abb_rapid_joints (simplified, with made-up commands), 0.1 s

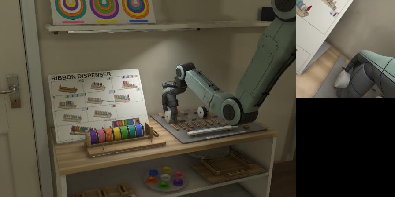R joints 12 21 89 -4 -73 7, 708 -129 53, -1 0 -100, 95 -32 0, 38, tips 19 17 149, 19 95 150, 8 53 90, -13 48 80. Torso joints 672. Base. Camera -320 851 542, 74 -61 -28, -64 -77 0
MoveAbsJ [12.0,21.5,88.5,-4.4,-73.5,6.5], v10, fine, tool0;
g_MoveTo 37.8;
Set_thumb [19.1,16.9,148.6];
Set_index [19.5,95.0,149.8];
Set_middle [8.1,52.5,89.9];
Set_ring [-13.2,48.2,80.1];
Set_torso [672.2];
Set_base [0.0,0.0,0.0];

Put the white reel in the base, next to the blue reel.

MoveAbsJ [12.0,21.1,87.3,-4.5,-71.7,6.7], v80, fine, tool0;
g_MoveTo 31.8;
Set_thumb [19.2,19.0,148.6];
Set_index [19.5,89.9,149.8];
Set_middle [8.2,52.6,90.0];
Set_ring [-13.2,48.0,79.5];
